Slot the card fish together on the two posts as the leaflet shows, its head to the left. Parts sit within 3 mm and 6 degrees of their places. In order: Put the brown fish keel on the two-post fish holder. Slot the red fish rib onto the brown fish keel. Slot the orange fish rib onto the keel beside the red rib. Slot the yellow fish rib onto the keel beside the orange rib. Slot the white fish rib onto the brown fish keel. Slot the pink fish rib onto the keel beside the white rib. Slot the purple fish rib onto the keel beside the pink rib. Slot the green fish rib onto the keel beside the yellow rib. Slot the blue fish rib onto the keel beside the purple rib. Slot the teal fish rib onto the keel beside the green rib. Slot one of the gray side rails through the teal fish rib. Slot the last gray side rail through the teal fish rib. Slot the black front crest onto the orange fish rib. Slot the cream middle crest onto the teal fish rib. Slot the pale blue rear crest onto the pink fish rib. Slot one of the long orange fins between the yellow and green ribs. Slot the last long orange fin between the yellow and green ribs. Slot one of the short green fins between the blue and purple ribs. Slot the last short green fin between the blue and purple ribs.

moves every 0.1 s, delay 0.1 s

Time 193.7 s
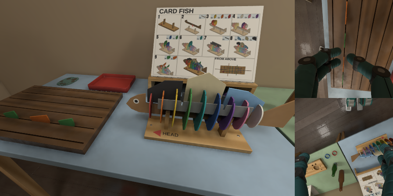C532 R570451249500600500415500553126t500425646i512574647m488574647e588407178 L377525338499600494517506598010t500514646i512487646m488487647e372436273 E532532

L462523503
L475535502
L488538501
L497534501
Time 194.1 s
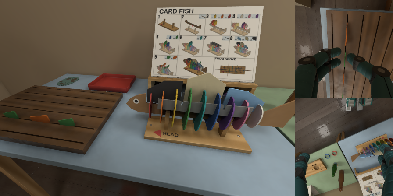C532 R570451249500600500415500553126t500425646i512574647m488574647e588407178 L362536339499600494518506598010t500514646i512487646m488487647e372440278 E532532

L500533500
L500532499
L500530499500499500500
L501527500
